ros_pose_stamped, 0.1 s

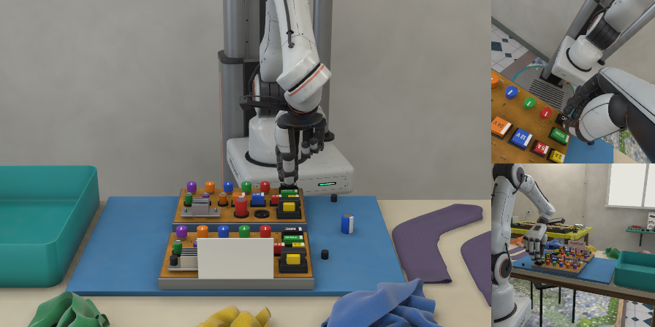R 436 -61 73, 0 0 -100, -98 21 0, 7, tips 21 52 177, 34 80 178, 9 80 178, -14 57 93, -30 55 84. Base. Camera 1850 -422 684, -91 17 -37, 19 98 -1
pose: {position: {x: 0.4362, y: -0.0606, z: 0.0729}, orientation: {x: 0.629, y: -0.777, z: -0.001, w: 0.000}}
gripper: {position: 0.0066}
thumb: {thumb_x: 0.0214, thumb_y: 0.0522, thumb_z: 0.1769}
index: {index_x: 0.0335, index_y: 0.0803, index_z: 0.1783}
middle: {middle_x: 0.0093, middle_y: 0.0799, middle_z: 0.1783}
ring: {ring_x: -0.0137, ring_y: 0.0572, ring_z: 0.0932}
little: {little_x: -0.0300, little_y: 0.0552, little_z: 0.0844}
base: {forward: 0.0000, left: 0.0000, turn_left: 0.000}

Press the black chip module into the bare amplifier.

pose: {position: {x: 0.4360, y: -0.0602, z: 0.0703}, orientation: {x: 0.629, y: -0.777, z: -0.001, w: 0.000}}
gripper: {position: 0.0000}
thumb: {thumb_x: 0.0214, thumb_y: 0.0572, thumb_z: 0.1769}
index: {index_x: 0.0335, index_y: 0.0743, index_z: 0.1783}
middle: {middle_x: 0.0093, middle_y: 0.0739, middle_z: 0.1784}
ring: {ring_x: -0.0138, ring_y: 0.0573, ring_z: 0.0936}
little: {little_x: -0.0294, little_y: 0.0552, little_z: 0.0845}
base: {forward: -0.0001, left: 0.0002, turn_left: 0.000}
